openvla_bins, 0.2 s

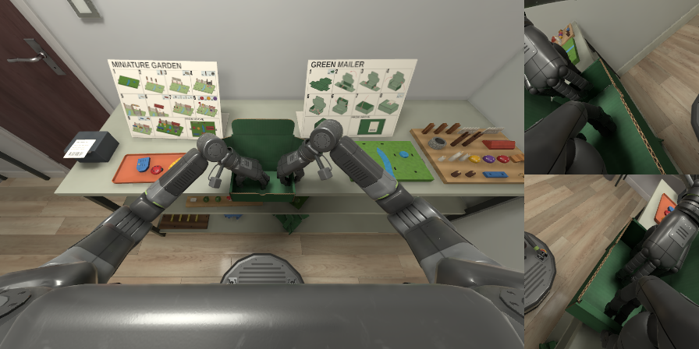R 104 26 625, 20 53 82, -98 10 17, 4, tips 14 35 122, 23 54 123, 4 54 122, -10 43 56, -22 42 51. L -37 41 648, 1 54 84, -100 -1 1, 62, tips 15 -8 124, 23 -85 126, 6 -85 125, -10 -41 66, -21 -39 60. Base. Head 0 55. Camera 1382, 0 -55 -84

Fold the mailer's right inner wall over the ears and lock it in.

128 129 130 128 128 128 0 128 129 129 128 125 128 128 126 129 128 128 128 128 128 128 128 128 128 128 128 128 168 128 128 128 128 128 128 128 128 128 128 128 128 128 128 128 128 128 128 128 128
